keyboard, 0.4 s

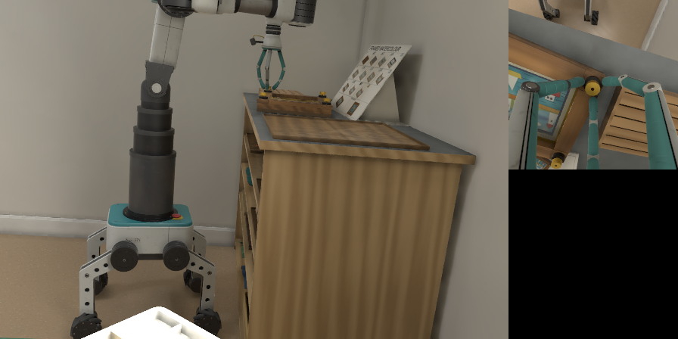R 69 148 2049, 0 100 0, 19 0 98, 33, tips 0 -23 200, 20 12 200, -20 12 200. Base. Camera 1016, 2 23 97, 100 -8 0

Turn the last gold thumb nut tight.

> x11 thumb 0 6 0 index -6 -3 0 middle 5 -3 0
